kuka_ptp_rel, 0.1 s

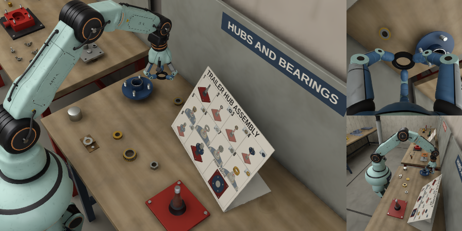R joints -9 42 78 -1 54 -102, 592 92 124, 2 1 -100, -36 93 0, 42, tips 0 -32 134, 24 14 131, -24 14 132. Torso joints 309. Base. Camera -95 -913 1242, 40 54 -75, 80 -60 -1

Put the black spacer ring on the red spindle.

PTP_REL {A1 1.78, A2 -2.15, A3 3.01, A4 0.09, A5 -0.58, A6 -0.91}
GRIP(28.0)
